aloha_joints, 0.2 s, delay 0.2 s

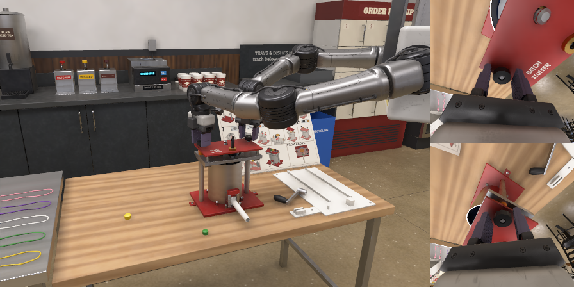R joints 90 -7 -110 66 99 -72 -15, 538 126 254, 0 0 -100, -100 6 0, 41. L joints 72 28 -71 59 72 -90 91, 671 261 252, -1 0 -100, -89 45 0, 41. Torso joints 433. Base. Camera 160 1262 631, 39 -86 -33, -91 -42 1
[1.258, 0.496, -1.245, 1.024, 1.254, -1.576, 1.588, 0.44, 1.578, -0.123, -1.919, 1.147, 1.724, -1.254, -0.270, 0.44, 0.433, 0.000, 0.000, 0.000]

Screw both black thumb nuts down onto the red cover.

[1.231, 0.484, -1.172, 1.023, 1.195, -1.613, 2.460, 0.44, 1.562, -0.121, -1.886, 1.143, 1.690, -1.283, -1.148, 0.44, 0.431, 0.000, 0.000, 0.000]
